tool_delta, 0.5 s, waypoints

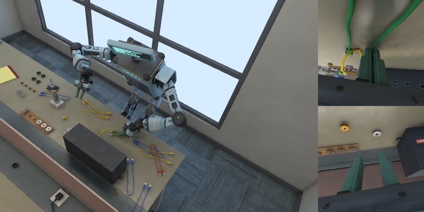R -461 1374 1318, -24 77 -59, 92 0 -38, 27. L -123 1551 1116, -72 69 -7, 10 1 -99, 1. Base. Camera 1568, 9 72 68, 99 -12 0

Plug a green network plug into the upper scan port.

L513503485500500500499 B500500500
